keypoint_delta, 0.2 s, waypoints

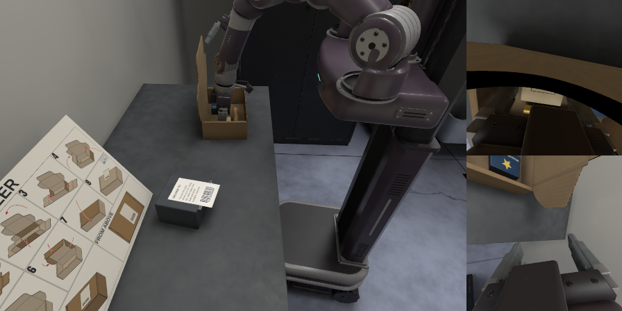R -70 413 1156, -61 74 -28, -69 -67 -28, 88. L -44 578 861, -10 100 0, -1 0 100, 94. Base. Camera 604, 0 66 75, 100 0 0

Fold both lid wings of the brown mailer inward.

R500500500 L503452497505497507505503507 B500500500
